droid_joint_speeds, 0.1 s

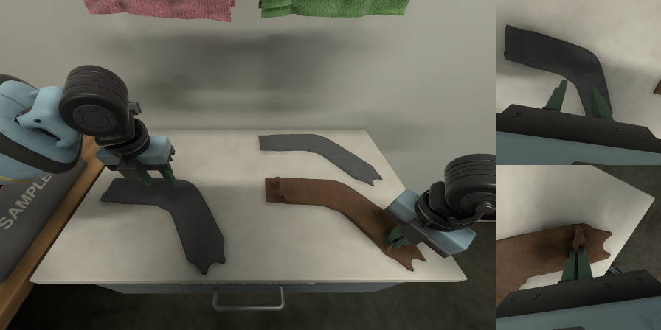R joints 107 76 -83 133 -99 86 -67, 374 -329 796, 0 0 -100, -83 -56 0, 4. L joints 112 46 -71 119 82 -101 70, 477 200 885, 13 0 -99, 1 -100 0, 42. Torso joints 322. Base. Head 0 48. Camera 219 0 1221, 67 0 -74, 0 -100 0

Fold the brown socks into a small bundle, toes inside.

[0.00, 0.08, 0.03, 0.02, 0.08, -0.07, -0.06, 0.86, 0.00, 0.00, 0.00, 0.00, 0.00, 0.00, 0.00, 0.61, 0.000, 0.000, 0.000, 0.00, 0.00, 0.00]
